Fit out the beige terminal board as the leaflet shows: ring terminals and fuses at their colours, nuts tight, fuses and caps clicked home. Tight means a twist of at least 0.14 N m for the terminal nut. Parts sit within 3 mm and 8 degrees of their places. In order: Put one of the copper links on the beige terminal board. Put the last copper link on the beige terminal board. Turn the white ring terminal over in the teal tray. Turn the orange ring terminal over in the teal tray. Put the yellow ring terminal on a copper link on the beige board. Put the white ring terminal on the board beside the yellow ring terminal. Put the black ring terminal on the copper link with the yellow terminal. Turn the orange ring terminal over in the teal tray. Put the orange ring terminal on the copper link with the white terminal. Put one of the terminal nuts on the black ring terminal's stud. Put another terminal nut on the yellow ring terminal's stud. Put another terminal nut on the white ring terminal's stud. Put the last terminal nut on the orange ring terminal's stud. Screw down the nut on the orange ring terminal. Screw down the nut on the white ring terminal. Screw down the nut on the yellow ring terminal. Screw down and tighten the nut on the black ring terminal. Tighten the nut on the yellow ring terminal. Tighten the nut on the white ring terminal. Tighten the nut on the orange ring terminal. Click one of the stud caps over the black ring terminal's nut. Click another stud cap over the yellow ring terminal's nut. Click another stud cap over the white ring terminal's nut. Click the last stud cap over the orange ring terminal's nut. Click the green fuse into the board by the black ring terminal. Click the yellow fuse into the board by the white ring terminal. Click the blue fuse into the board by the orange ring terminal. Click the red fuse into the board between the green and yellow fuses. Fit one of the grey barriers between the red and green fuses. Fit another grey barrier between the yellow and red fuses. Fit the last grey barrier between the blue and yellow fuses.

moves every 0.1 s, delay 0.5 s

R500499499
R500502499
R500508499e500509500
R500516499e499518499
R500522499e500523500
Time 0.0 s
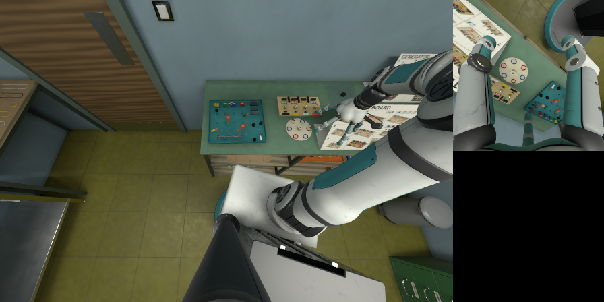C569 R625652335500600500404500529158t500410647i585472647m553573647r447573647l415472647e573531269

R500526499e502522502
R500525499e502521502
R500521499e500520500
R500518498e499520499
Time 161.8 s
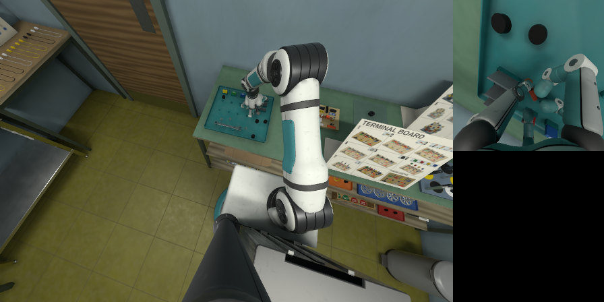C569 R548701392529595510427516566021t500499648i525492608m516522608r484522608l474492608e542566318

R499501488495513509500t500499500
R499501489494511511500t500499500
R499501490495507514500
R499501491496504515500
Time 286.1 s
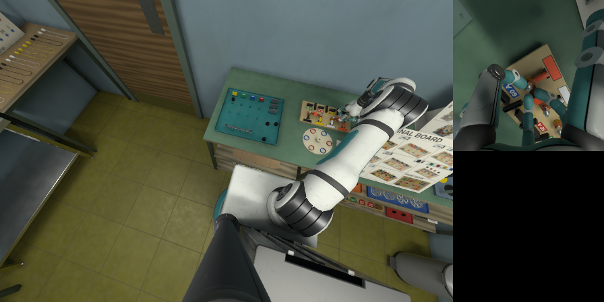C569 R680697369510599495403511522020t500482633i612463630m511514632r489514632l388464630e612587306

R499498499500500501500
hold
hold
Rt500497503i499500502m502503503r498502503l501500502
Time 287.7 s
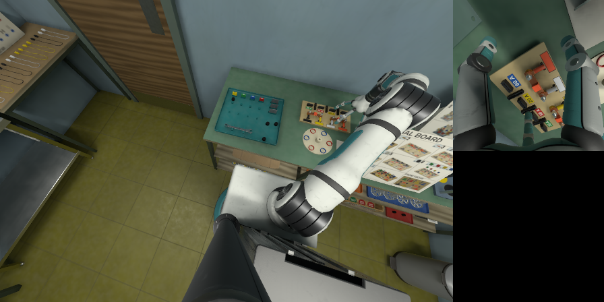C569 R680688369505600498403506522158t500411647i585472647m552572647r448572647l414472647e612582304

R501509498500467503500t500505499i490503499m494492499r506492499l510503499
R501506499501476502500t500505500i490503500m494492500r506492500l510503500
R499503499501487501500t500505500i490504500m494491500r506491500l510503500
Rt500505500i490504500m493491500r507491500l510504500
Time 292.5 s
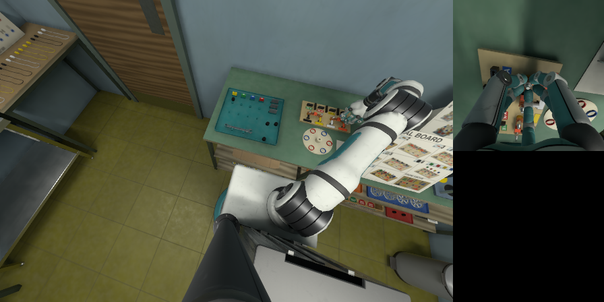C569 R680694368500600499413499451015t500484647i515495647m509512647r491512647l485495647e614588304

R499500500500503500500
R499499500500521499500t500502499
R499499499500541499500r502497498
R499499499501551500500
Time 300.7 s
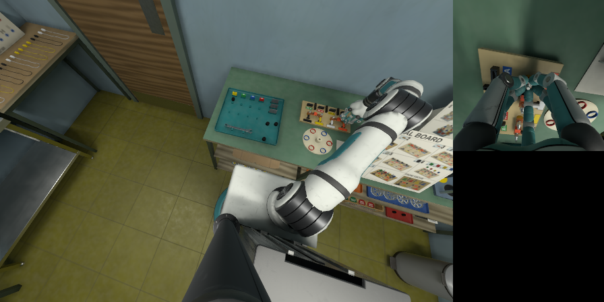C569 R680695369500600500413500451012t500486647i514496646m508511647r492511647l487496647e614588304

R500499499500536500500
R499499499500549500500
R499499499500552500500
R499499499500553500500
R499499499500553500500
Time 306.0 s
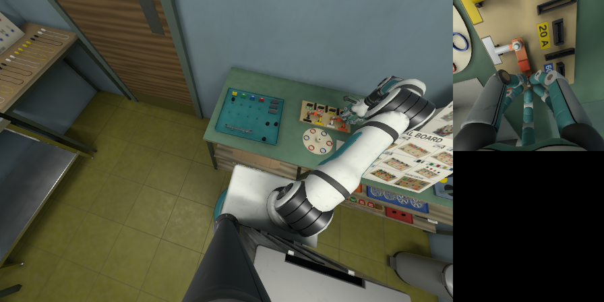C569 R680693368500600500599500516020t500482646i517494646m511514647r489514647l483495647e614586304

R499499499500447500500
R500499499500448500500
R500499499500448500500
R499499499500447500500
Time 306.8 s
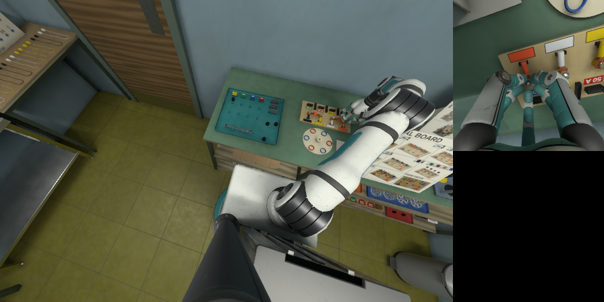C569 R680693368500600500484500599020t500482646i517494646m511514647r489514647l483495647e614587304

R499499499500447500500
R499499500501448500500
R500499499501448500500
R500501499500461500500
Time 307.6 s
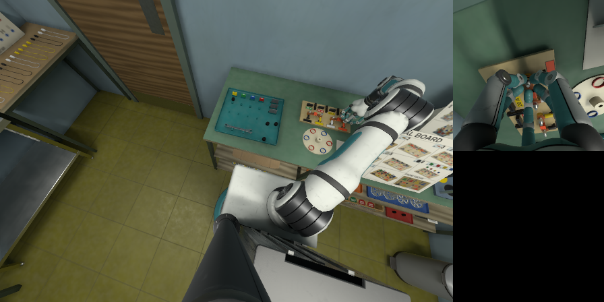C569 R680693369500600500401500484020t500482646i517494646m511514647r489514647l483495647e614587304

hold
Rt500501501i499501501m498498500r502498500l502500500
Rt500504501i496502501m497496500r503496500l505501500
Rt500505500i496502500m497496500r503495500
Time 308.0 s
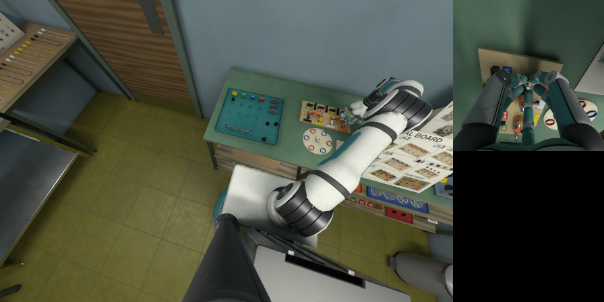C569 R680695368500600500413499451020t500482646i517494646m511514647r489514647l483495647e614588304

Rt500506500i494502500m496495500r503495500l505502500
Rt500506500i494502500m496495500r504495500l505502500
Rt500500499i494502499m497497499r501499499l500500499
Rt500504497i495501497m497495496r504495496l505501497
Ri496501497
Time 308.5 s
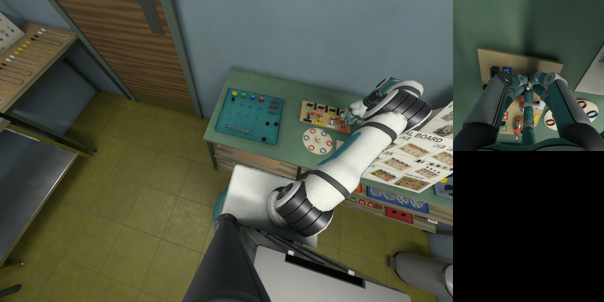C569 R680695369500600500413500451014t500484647i515495647m509512647r491512647l485495647e614588304

R499500499500505500500i497501497m498496497
R499500499500524500500m498497498r503496498l504502498
R500500499500543500500
R500500499500551500500
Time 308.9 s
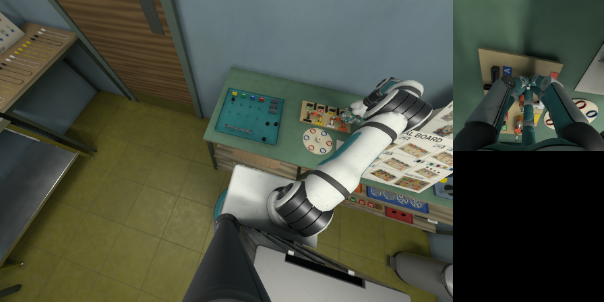C569 R680694369500600500413500451010t500486648i512496648m507510648r492510648l487496647e615588304

R499500499500552500500
R499500499500552500500
R500500499500553500500
R500500499499553500500
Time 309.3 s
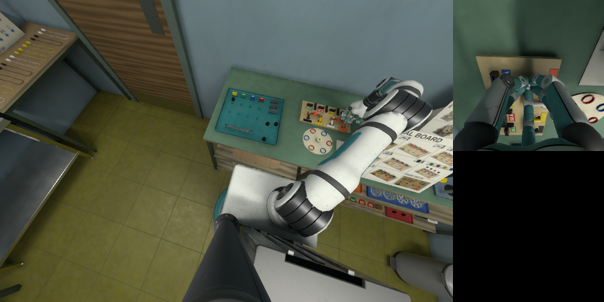C569 R680695369500600500404500473009t500487647i512496647m507509647r493510647l487496647e615588304

R500500499499553500500t500503499i497502498m496497498r502494497l504500498
R499500499500553500500
R499499498500552500500
R500500498500552500500
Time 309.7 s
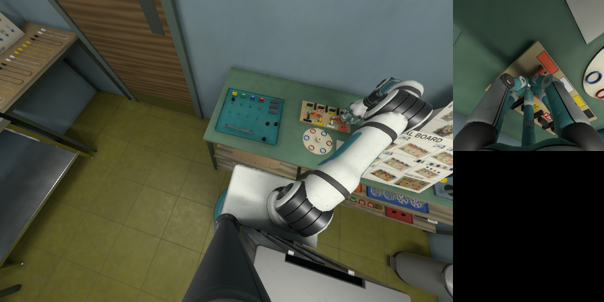C569 R680695369500600500412499548009t500487647i512496647m507509647r493510648l487497647e615588304

R500500499500553500500
R499500499500553500500
R499500498500552500500
R499500498500552500500
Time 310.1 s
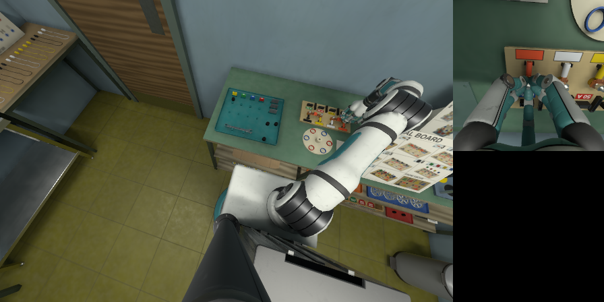C569 R680695369500600500472500596009t500487647i512496647m507510647r493510648l487496647e615588304

R499500498500553500500
R499500499500553500500
R499500499500552500500
R499500499500552500500
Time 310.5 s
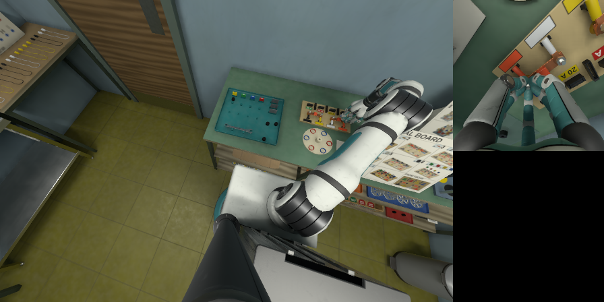C569 R680695369500600500548500588009t500488647i511497646m507510647r493510648l488496646e615588304

R499500499500553500500
R499500499500553500500
R499500499500552500500
R499500499500552500500r503495497l502501500
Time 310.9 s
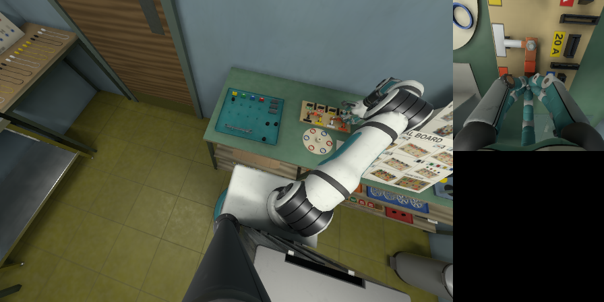C569 R680695369500600500596500528009t500488647i511497646m507510647r493510648l488496646e614587304

R499500499500553500500
R499500499500553500500
R499500499500552500500
R499500499500552500500
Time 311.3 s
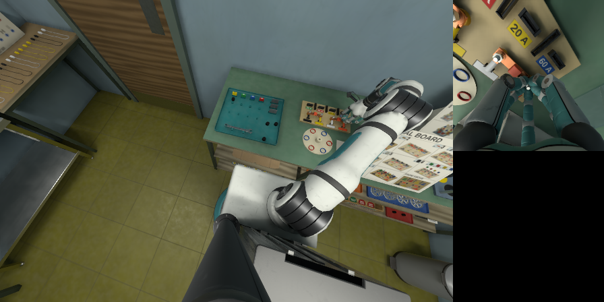C569 R680695369500600500588500452008t500488647i511497646m507510647r493510648l488496646e614588304

R499500499500553500500
R499500499500552500500
R499500499500537499500
R499500499500516499500
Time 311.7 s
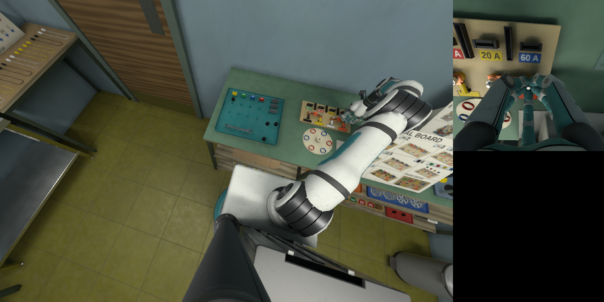C569 R680695369500600500529500404008t500488647i511496646m507509647r493510647l488496647e614588304

hold
R500500499500500500500
hold
Rt500502499i497501499m498497498
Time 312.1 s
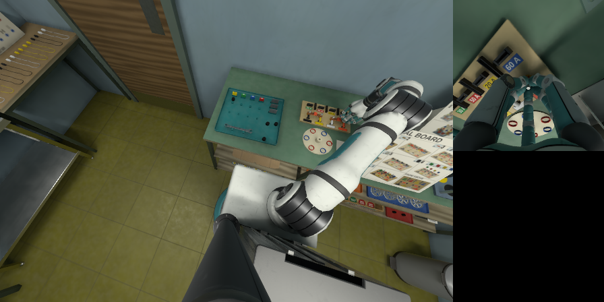C569 R680695369500600500455500410008t500488647i511496646m507509647r493509647l488496647e615588304

R499498499t500501499i499500499m499499499r501498499l501500499
R499494499500499500500t500499500i501500500m500501500r500501500l500499500
R500494499500484500500l499500500
R500496500500463500500t500497500i503499500m502503500r498503500l497499500
R499498500500450500500t500495500i506498500m504505500r497505500l495499500
R499498499500447500500i504499500r497504499
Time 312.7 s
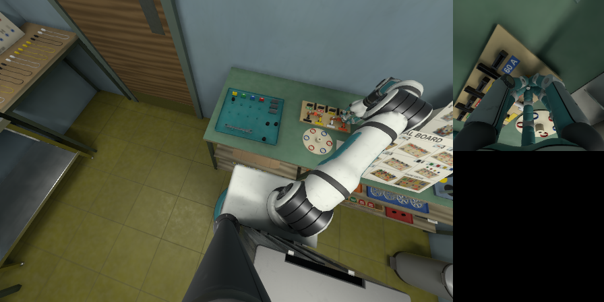C569 R680695369500600500449500414008t500488647i511496646m507509647r493509647l488497647e614588304

R500498499501447500500l497499500
R500499499501447500500m501501500
R499499499500447500500i501500500
R499499499500447500500
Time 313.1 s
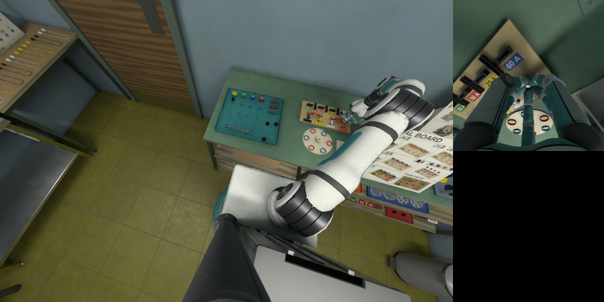C569 R680693368500600499472500404011t500486647i513496646m507510647r492511647l487496647e614587304

R499499500500447500500
R499499499500447500500
R499499499500447500500
R500498499500447500500
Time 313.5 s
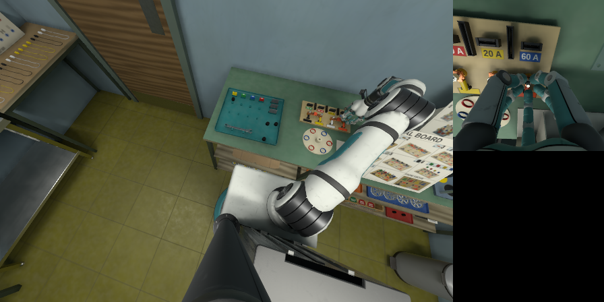C569 R680693368500600500549500413020t500482647i516495646m511515647r489514646l483495647e614586304

R500498499500447500500
R499499499500448500500
R499499499500448500500
R499499500500447500500
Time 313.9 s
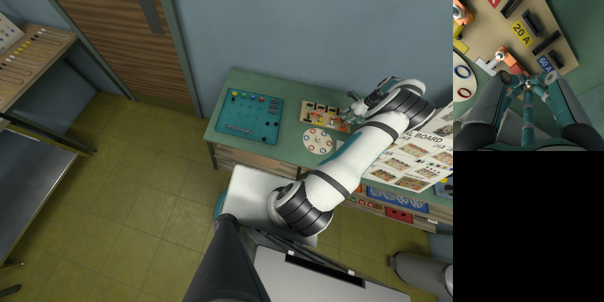C569 R680693369500600500596500474020t500482647i517495646m511514647r489514646l483494647e614586304

R499499500500447500500
R499499499500447500500
R499499499500447500500
R499499499500447500500
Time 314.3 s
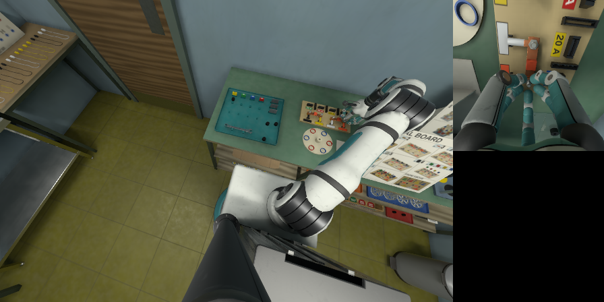C569 R680693368500600500587500550020t500482647i517495646m511514647r489514646l483494647e614586304

R499499499500447500500
R500499499500447500500
R500499500500447500500
R499499500501447500500
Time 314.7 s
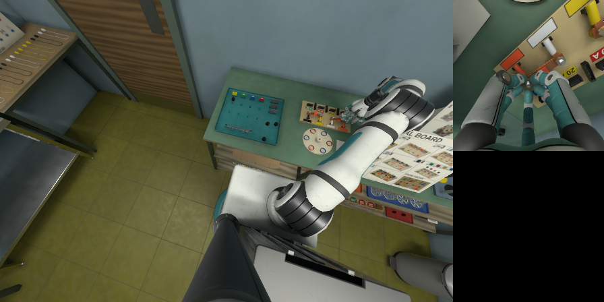C569 R680693369500600500526500597020t500482647i517495646m511514647r489514646l483494647e614587304

R499499499501447500500
R499498499500447499500
R499498499500447499500
R499500499500457500500
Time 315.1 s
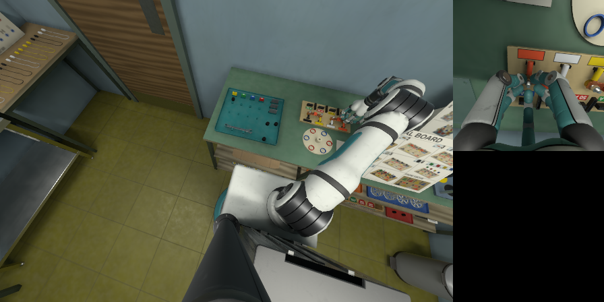C569 R680693368499600500449500586020t500482647i517495646m511514647r489514646l483494647e614587304

R500504499500478500500
R499506499
hold
R499500499
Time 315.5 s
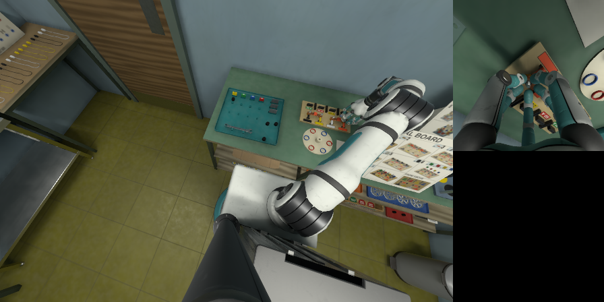C569 R680693368500600500403500525020t500482647i517495646m511514647r489514646l483494647e614587304

hold
Rr500501501
Rt500504500i497501501m498497500r501499501l504501500
Rt500506500i496501501m497495500r503497501l505502500
